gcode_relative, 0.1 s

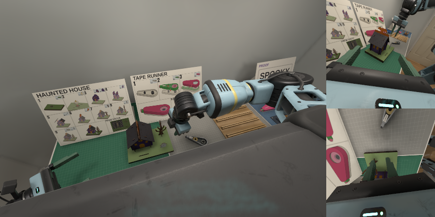R 359 -157 122, 13 6 -99, -99 -10 -14, 29. L 286 238 160, 45 -88 -14, -89 -46 -1, 109. Base. Camera 97 -21 623, 62 -18 -76, -28 -96 0

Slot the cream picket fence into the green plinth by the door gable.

T1 G91 G1 X7.3 Y-20.3 Z-3.3 A-1.6 B-2.4 C2.9 S37.4
